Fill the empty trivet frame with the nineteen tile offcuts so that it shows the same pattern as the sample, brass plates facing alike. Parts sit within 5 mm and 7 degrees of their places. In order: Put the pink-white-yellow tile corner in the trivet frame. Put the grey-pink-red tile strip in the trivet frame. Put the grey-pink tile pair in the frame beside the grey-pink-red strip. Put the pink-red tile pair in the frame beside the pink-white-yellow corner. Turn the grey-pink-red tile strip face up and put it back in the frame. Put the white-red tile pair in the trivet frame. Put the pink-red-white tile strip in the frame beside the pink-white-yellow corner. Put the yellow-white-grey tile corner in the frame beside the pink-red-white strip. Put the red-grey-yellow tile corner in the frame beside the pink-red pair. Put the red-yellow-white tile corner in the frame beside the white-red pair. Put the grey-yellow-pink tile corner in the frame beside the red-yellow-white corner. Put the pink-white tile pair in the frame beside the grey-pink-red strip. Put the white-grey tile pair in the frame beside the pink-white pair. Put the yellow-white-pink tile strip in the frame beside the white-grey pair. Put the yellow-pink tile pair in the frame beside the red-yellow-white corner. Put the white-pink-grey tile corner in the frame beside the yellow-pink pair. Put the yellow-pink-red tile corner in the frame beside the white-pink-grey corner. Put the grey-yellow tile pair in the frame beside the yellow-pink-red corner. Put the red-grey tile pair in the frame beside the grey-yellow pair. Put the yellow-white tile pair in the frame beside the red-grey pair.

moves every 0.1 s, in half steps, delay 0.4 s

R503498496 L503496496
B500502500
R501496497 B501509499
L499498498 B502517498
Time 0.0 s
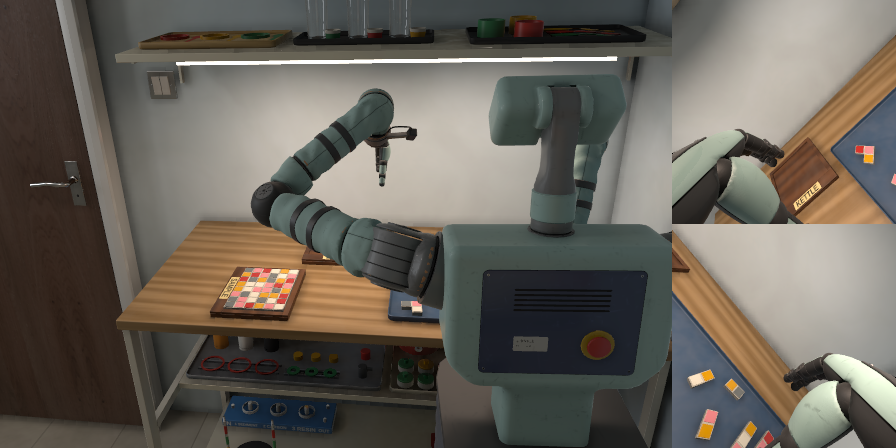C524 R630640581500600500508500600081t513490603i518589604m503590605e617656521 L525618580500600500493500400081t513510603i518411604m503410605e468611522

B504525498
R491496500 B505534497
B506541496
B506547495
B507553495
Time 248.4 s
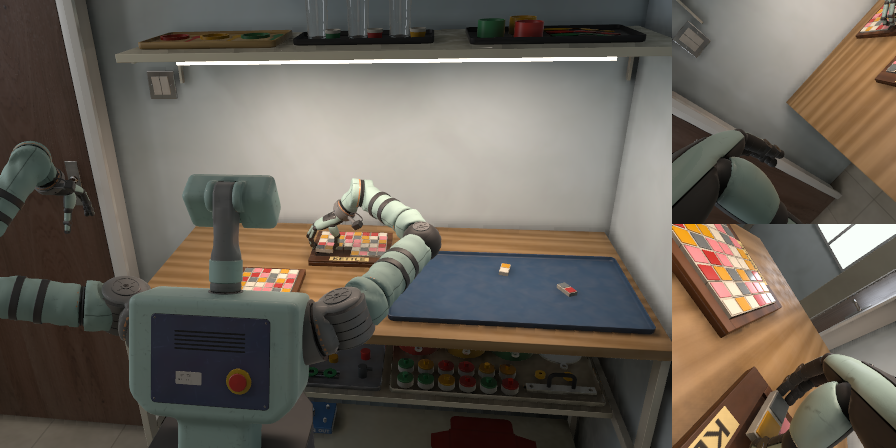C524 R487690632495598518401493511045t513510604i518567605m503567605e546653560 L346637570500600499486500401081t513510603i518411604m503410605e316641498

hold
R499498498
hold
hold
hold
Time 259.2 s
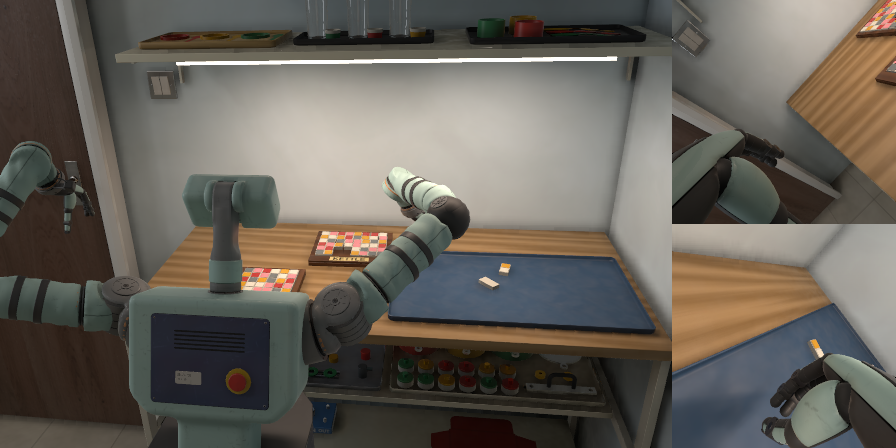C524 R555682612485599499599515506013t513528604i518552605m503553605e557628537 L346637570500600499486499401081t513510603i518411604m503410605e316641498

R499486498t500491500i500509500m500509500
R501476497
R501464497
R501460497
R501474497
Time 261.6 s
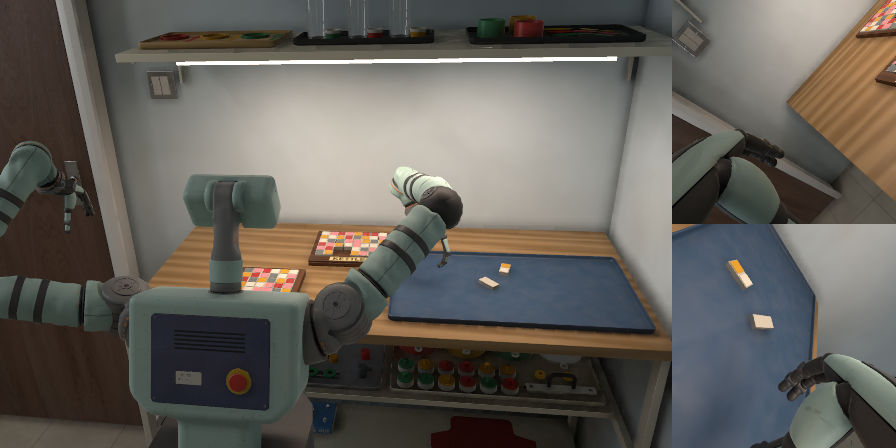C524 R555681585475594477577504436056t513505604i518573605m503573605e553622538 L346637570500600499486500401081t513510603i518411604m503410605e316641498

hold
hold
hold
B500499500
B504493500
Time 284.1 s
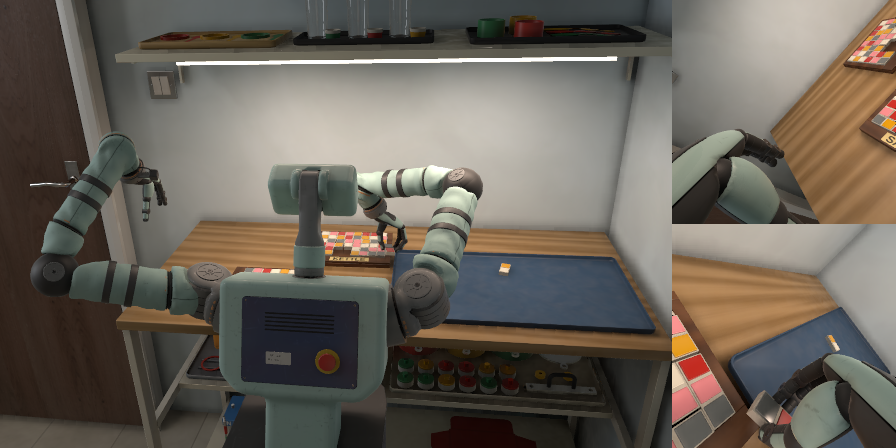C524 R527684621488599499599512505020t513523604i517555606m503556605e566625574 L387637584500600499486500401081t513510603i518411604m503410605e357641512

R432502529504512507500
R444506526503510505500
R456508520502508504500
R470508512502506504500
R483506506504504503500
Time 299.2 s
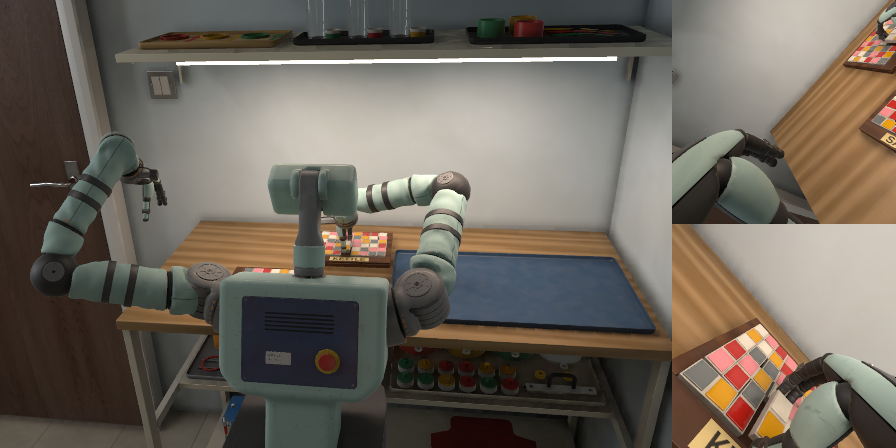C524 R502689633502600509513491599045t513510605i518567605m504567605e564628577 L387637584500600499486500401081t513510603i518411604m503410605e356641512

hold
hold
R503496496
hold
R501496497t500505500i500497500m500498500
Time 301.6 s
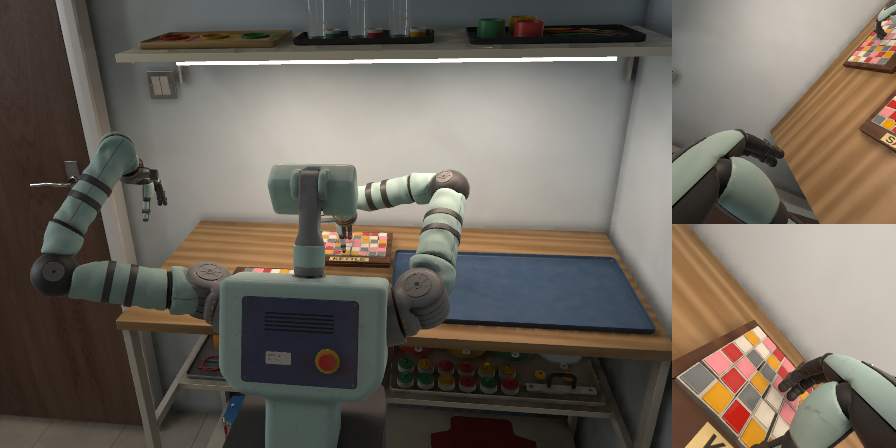C524 R501686633503600509513491599055t512505605i518573605m503573605e564626576 L387637584500600499486500401081t513510603i518411604m503410605e357641512

R544432463495512503500
R561426443495516503500
R566432427495516503500
R565442416492514502500
R562450409492512502500
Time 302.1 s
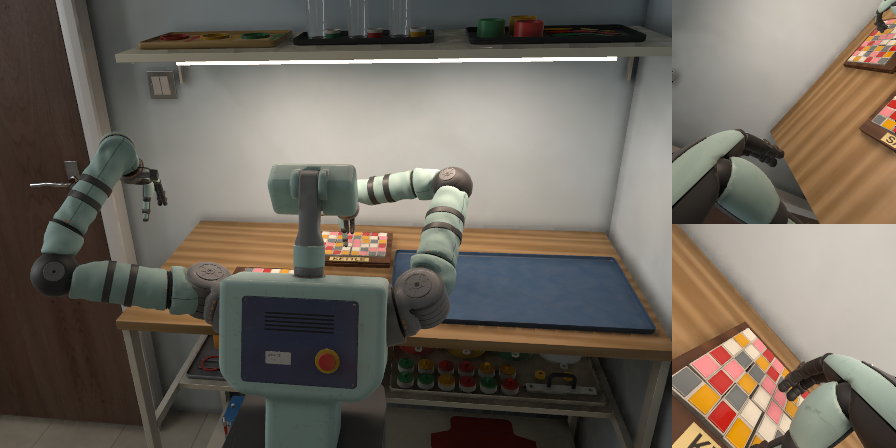C524 R505679631502600507517493598056t512505605i518573605m503573605e569621571 L387637584501600499486499401081t513510603i518411604m503410605e356641512

R559458408494512501500
R548468420496510500500
R535476440496508500500e534504465
R519486466e518508487
hold
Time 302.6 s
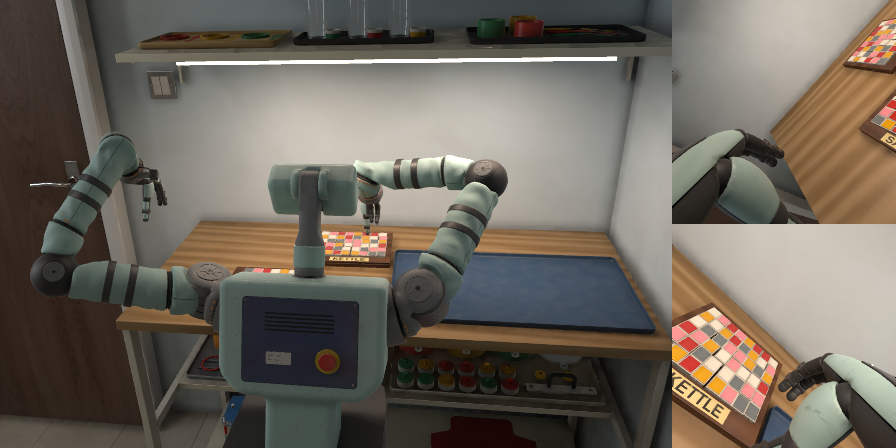C524 R522663609500600502530498595056t512505605i518573605m503573605e585613552 L387637584501600499486500401081t513510603i518411604m503410605e356641512

R501498497
hold
hold
hold
hold
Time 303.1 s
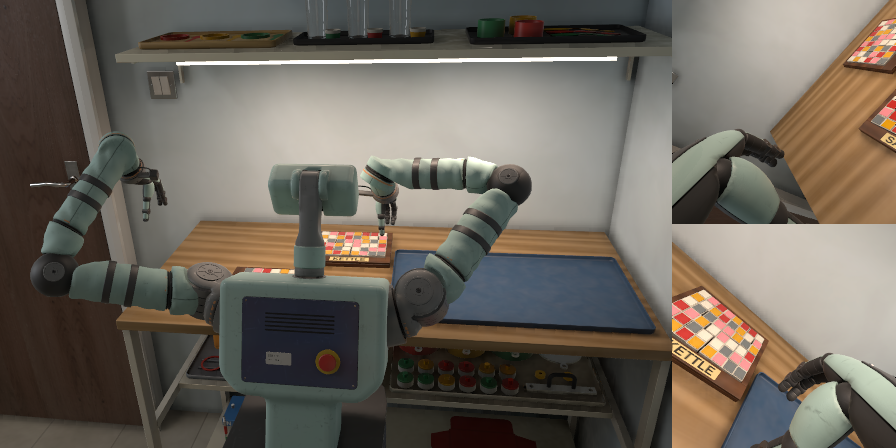C524 R528659599500600500534500594056t512505605i518573605m503573605e590614546 L387637584500600499486499401081t513510603i518411604m503410605e356641512

R502498499
hold
hold
hold
hold
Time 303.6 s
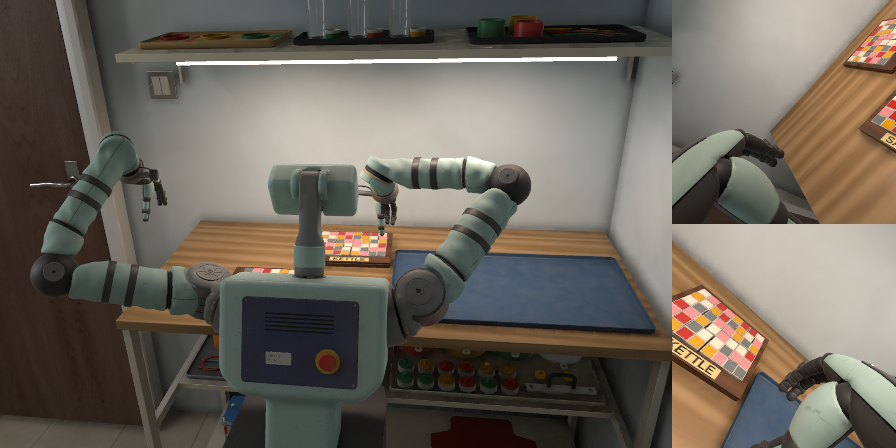C524 R528659598500600500534500594056t512505605i518573605m503573605e589614547 L387637584500600499486500401081t513510603i518411604m503410605e356641512

hold
hold
hold
hold
hold
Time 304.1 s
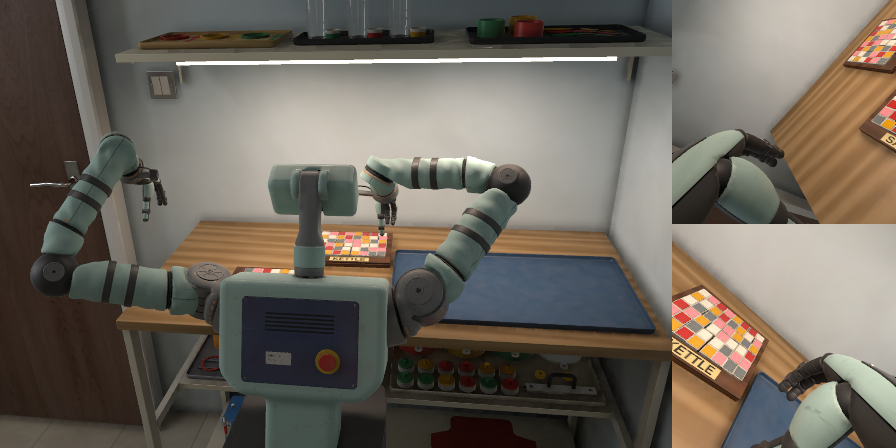C524 R528659598500600500534500594056t512505605i518573605m503573605e589614547 L387637584500600499486500401081t513510603i518411604m503410605e356641512

hold
hold
hold
hold
hold
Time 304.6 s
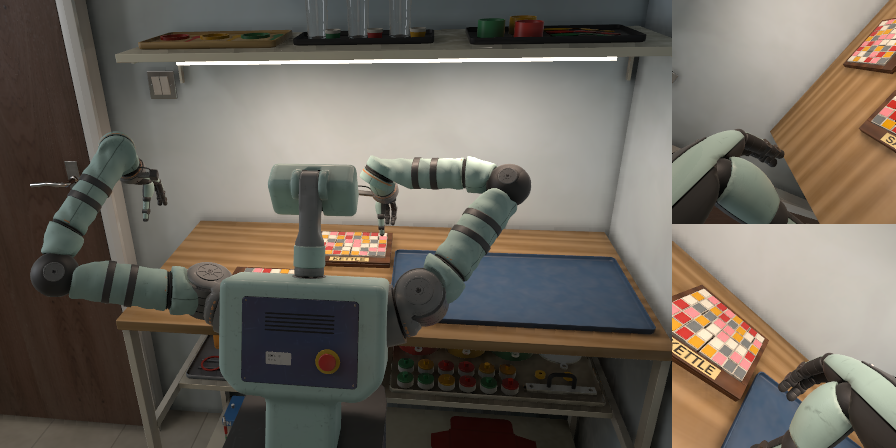C524 R528659599500600500534500594056t512505605i518573605m503573605e589614547 L387637584500600499486500401081t513510603i518411604m503410605e356641512

done
